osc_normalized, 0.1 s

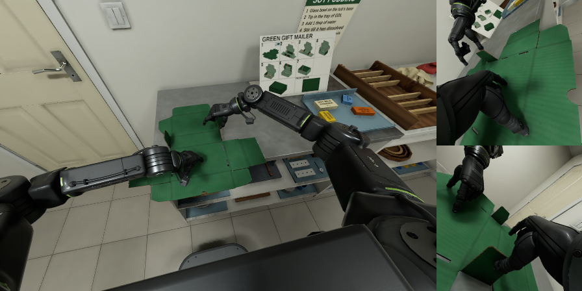R 589 -90 73, 14 35 -93, 9 93 37, 41, tips 13 3 104, 13 76 106, 5 37 62, -8 34 56, -18 33 50. L 429 14 10, -1 -1 -100, -70 71 0, 62, tips 13 12 103, 13 -90 103, 5 -37 62, -8 -34 56, -18 -33 50. Base. Head -12 52. Camera 125 -16 534, 60 -13 -79, -21 -98 0

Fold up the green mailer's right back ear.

[-0.002, 0.062, -0.043, -0.046, -0.028, 0.016, 0.02, 0.000, 0.000, 0.000, 0.000, 0.000, 0.000, 0.000, 0.000, 0.000, 0.000, 0.000, 0.000, 0.000, 0.000, 0.000, 0.000, 0.000, 0.000, 0.000, 0.000, 0.000, -0.17, 0.000, 0.000, 0.000, 0.006, 0.013, 0.000, 0.000, 0.000, 0.000, 0.000, 0.000, 0.000, 0.000, 0.000, 0.000, 0.000, 0.000, 0.000, 0.000, 0.000]
